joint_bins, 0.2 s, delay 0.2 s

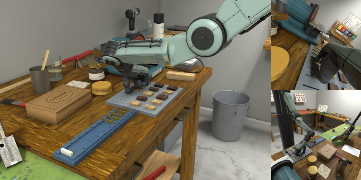R joints 1 40 40 -45 -81 103, 723 -168 10, 8 -14 -99, -9 -99 13, 1, tips 22 42 128, 24 72 130, 8 52 89, -13 48 79. Torso joints 771. Base. Camera 151 649 463, 52 -75 -41, -83 -56 -2

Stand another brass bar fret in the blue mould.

128 129 126 128 129 128 0 128 129 128 128 125 128 128 128 128 128 128 128 128 128 128 128
